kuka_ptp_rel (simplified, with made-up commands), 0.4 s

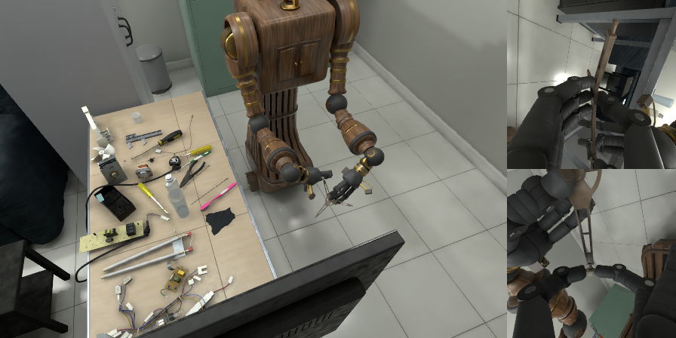R joints 17 -6 85 45 -104 122, 519 -14 674, -11 76 -64, -37 -63 -68, 10, tips 0 -16 129, 23 101 131, 0 12 130, -23 100 131. L joints 20 -8 75 46 -80 104, 609 -16 653, 20 -80 -57, 15 -55 82, 1, tips 0 13 144, 23 -4 144, 0 -6 146, -23 -4 145. Torso joints 601. Camera 1172 -513 1731, -60 17 -78, 33 94 -4

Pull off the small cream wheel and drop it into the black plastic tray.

R: PTP_REL {A1 -1.89, A2 0.64, A3 4.75, A4 1.16, A5 -2.16, A6 1.99}
R: GRIP(0.0)
R: SET_thumb({thumb_x 0.0, thumb_y 1.4, thumb_z -0.8})
R: SET_index({index_x 0.0, index_y -5.7, index_z 4.6})
R: SET_middle({middle_x 0.0, middle_y -1.0, middle_z -0.4})
R: SET_ring({ring_x 0.0, ring_y -5.9, ring_z 4.5})
L: GRIP(0.0)
